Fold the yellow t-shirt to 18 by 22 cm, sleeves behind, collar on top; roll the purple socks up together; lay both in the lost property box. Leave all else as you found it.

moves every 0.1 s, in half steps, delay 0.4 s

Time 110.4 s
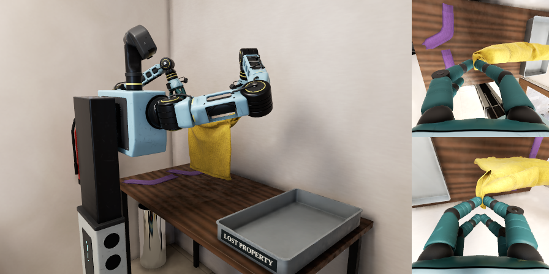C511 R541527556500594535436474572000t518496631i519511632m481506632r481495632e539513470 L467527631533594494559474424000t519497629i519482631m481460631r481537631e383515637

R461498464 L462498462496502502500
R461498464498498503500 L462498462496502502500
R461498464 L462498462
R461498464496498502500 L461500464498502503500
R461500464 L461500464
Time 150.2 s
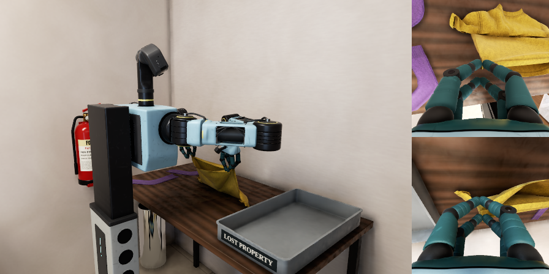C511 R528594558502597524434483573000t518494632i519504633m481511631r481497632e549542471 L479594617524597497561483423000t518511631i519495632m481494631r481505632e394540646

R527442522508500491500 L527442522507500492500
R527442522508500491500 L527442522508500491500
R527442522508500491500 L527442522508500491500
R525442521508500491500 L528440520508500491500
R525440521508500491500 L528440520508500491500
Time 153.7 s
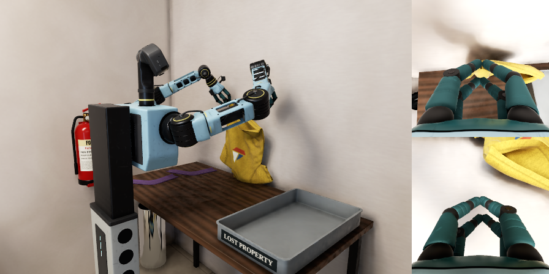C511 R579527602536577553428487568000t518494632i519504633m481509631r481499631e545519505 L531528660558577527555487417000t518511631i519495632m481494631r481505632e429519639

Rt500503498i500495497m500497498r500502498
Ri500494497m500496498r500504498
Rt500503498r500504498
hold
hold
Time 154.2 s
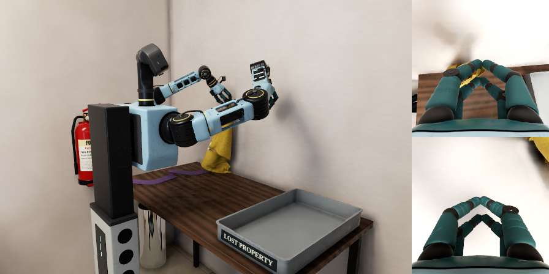C511 R580527602537576554428487568000t518494632i519507632m481509631r481496631e545519505 L531528661559576527555487417000t518511631i519495632m481494631r481505632e429519639

Ri500495497
hold
hold
R494506490499496502500t500502499 L496496495
R491512483497492501500t500498499i500499498m500500499r500499499 L491496492t500483492i500526484m500523486r500477486
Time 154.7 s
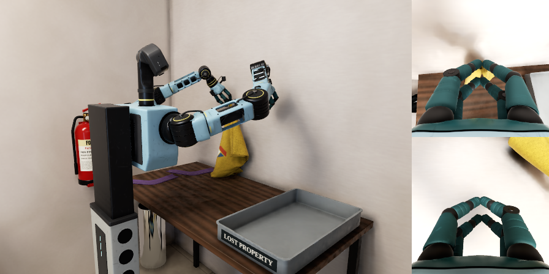C511 R580527602537576554428487568000t518494631i519506632m481509630r481496631e545519505 L531528661559576527555487417000t518511631i519495632m481494631r481505632e429519639

R486520472496486500500t500487501i500511501m500510501r500488501e510510471 L486494488499500502500t500482491i500527483m500524485r500476485
R484526463493480501500t500478501i500522501m500518501r500477501e510512462 L484494484498500503500
R482530458493476501500t500478501i500523501m500519501r500477501 L483492481m500524485
R482532458492476502500t500487500i500516500 L480494482498500503500r500476485
R482532460492476502500i500507499 L479494481
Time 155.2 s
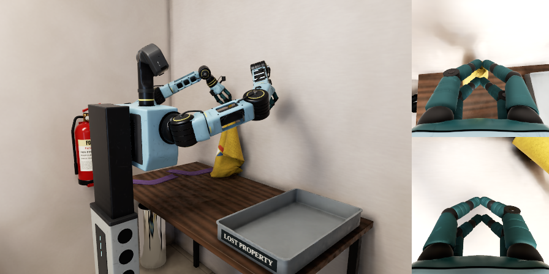C511 R579528601536576554426487567000t518494631i519507631m481509630r481496631e545520504 L531528660559576527555487417000t518511631i519495632m481494631r481505632e429519639

R481534461490474501500 L476496482498500503500
R479534460491474500500m500500499 L476496482
R478534462491474500500t500501500 L477496480496500502500
R478534462492476502500i500499500m500499500r500500499 L477496480496500502500
R479534465492476502500 L475496479
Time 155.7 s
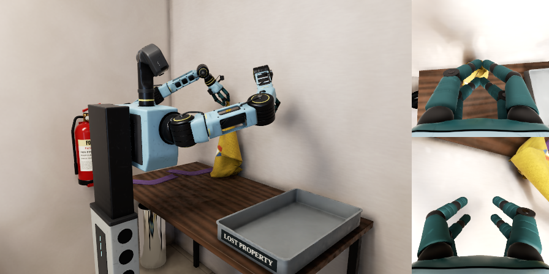C511 R576535593527579555417490554042t518471631i519529632m481528631r481472632e548524494 L528527657558577526555487418000t519511631i519495632m481495631r481505631e427519640

R476536466490474501500r500501500 L473498478498500503500
R475536467491474500500 L473498478498500503500e486492501
R472538468490474501500 L473498478498500503500
R473538471490474501500 L472498477498500503500
R472536473493472501500 L472498477496500502500
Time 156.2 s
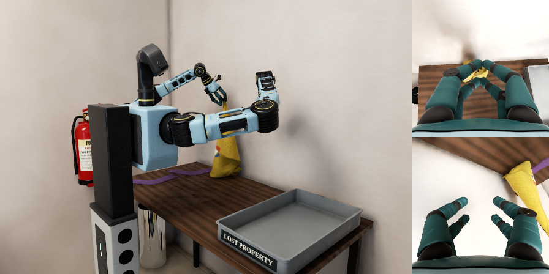C511 R572543585516582555408493538041t518471631i519529631m481528631r481471631e549529486 L523526653556579525555486418000t519511631i519495632m481495631r481505631e423519641

R471538474496470500500 L471500479495500504500
R471538474500468500500 L472500477495500504500
R469538473502464501500 L470500476497500505500
R469538473503462502500 L470500476497500505500
R471538474504462500500e495518472 L468502475497500505500
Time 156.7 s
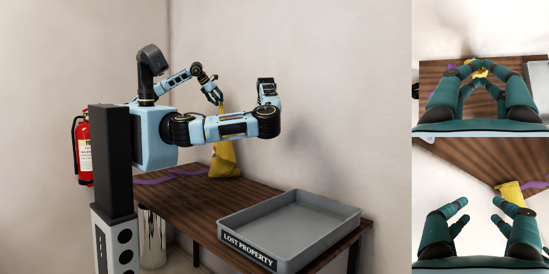C511 R566551579506586551402495519041t518471631i519528631m481528631r481472631e550533480 L517526648555580524556486418000t519511631i519495632m481495631r481505631e419518642

R470540476504464500500e494514474 L468502475495500504500
R470540476504464500500 L466504474495500504500
R470540476503464502500 L466504474495502504500
R472538477504462500500 L465506473496502507500
R472540477504462500500 L466506471496500507500
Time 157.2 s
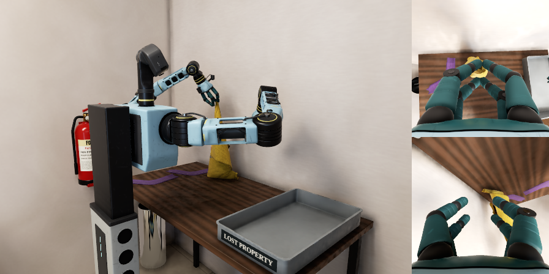C511 R560560573492585552400495493041t518471631i519528631m481528631r481472631e549538473 L511527643552583522556486419000t519511631i519495632m481495631r481505631e416518642

R472540477504464500500 L466508471
R472540477503464499500 L464508470495500504500
R473540478503466499500 L465508473495500504500
R479534481502472501500 L469506478495500504500
R483524486502480501500 L477504484
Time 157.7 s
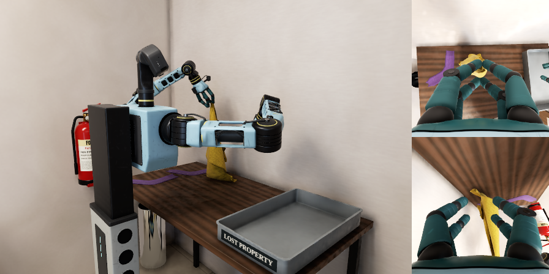C511 R553569568477583551406496465041t518471631i519528631m481528631r481472631e547542468 L504528637549585519556486419000t519511631i519495632m481495631r481505631e412518643

R489512491502488501500 L487502490
hold
hold
hold
hold
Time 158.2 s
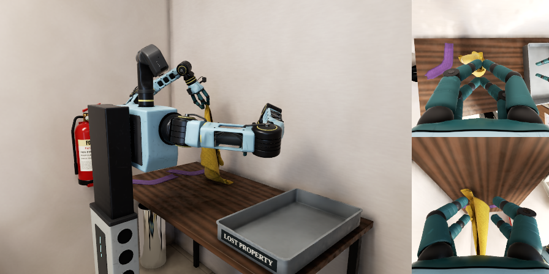C511 R548577564466582546417497444041t518471631i519528631m481528631r481472631e547545465 L498530632547587517557485419000t519511631i519495632m481495631r481505631e408519643

hold
hold
hold
hold
hold
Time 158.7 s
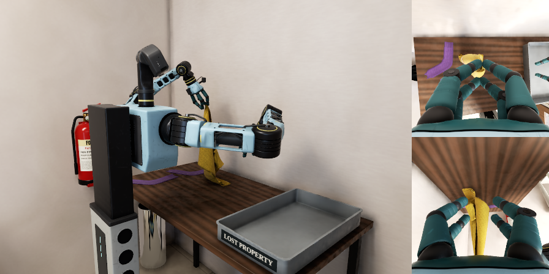C511 R548577563464581546418497442041t518471631i519528631m481528631r481472631e547545465 L497530632547587517557485419000t519511631i519495632m481495631r481505631e408519643

hold
hold
hold
hold
hold
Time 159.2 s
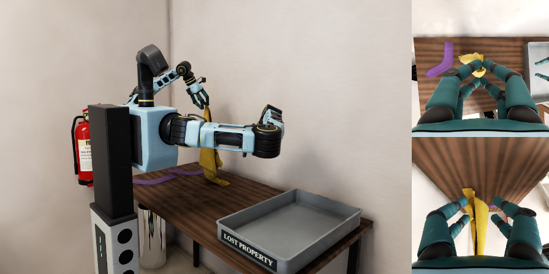C511 R548577563464581546418497442041t518471631i519528631m481528631r481472631e547545465 L497530632547587517557485419000t519511631i519495632m481495631r481505631e408519643

hold
hold
hold
hold
hold
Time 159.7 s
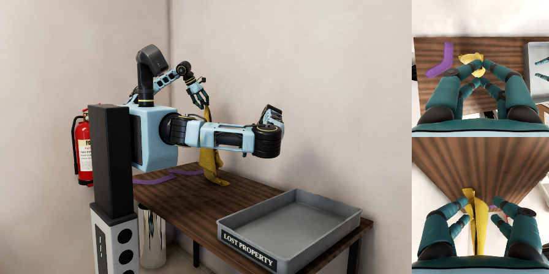C511 R548577563464581546418497442041t518471631i519528631m481528631r481472631e547545465 L497530632547587517557485419000t519511631i519495632m481495631r481505631e408519643

hold
hold
hold
hold
hold
hold
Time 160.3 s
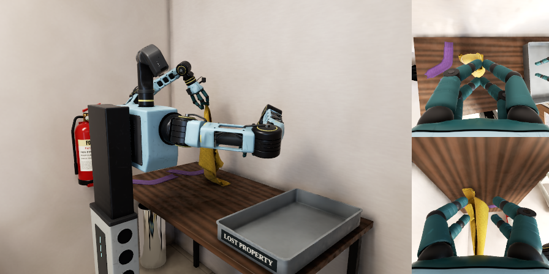C511 R548577563464581546418497442041t518471631i519528631m481528631r481472631e547545465 L497530632547587517557485419000t519511631i519495632m481495631r481505631e408519643

R498502495498500499500 L496502491499500502500
R498506487 L495508481498500503500
R497510477497500498500 L495516468494500506500
R497514469496500495500 L494522458493500508500
R497516464494500494500 L493524452492500509500
R496516466494500494500 L492524449492500509500e515492497
R495516468495498497500 L492524449491500511500
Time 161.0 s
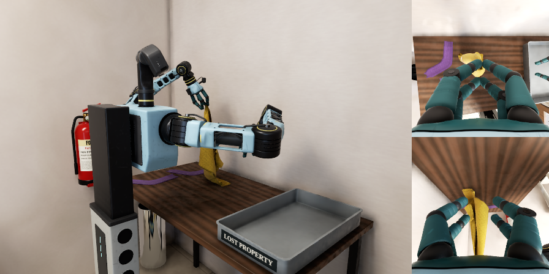C511 R548578563465582545418497442041t518471631i519528631m481528631r481472631e546545464 L497530630546587516557485419000t519510631i519495632m481495631r481505631e408519643

R495516468495498497500 L493524452491500511500
R495516468495498497500 L493526452491500511500
R494514469493500496500 L493526452491500508500
R493514471493500496500 L492524449491502508500
R493516471493500496500 L492524449491502508500
